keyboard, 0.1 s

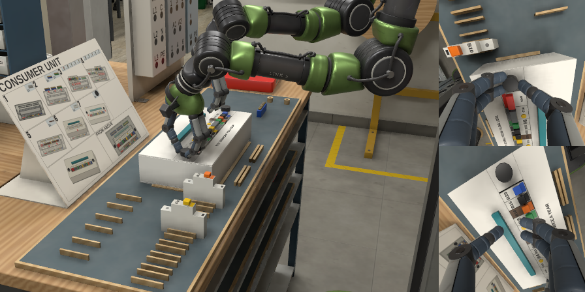R -25 495 1345, -1 100 -1, 77 0 -64, 25, tips 0 -21 145, 12 21 146, -12 21 147. L -68 522 1130, 0 100 0, -84 0 55, 17, tips 0 17 145, 12 -16 146, -12 -16 146. Base. Camera 1509, 1 41 91, 100 -1 0

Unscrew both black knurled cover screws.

R> d11 f1 w14 e6 L> x15 thumb 0 -1 0 index 0 1 0 middle 0 1 0
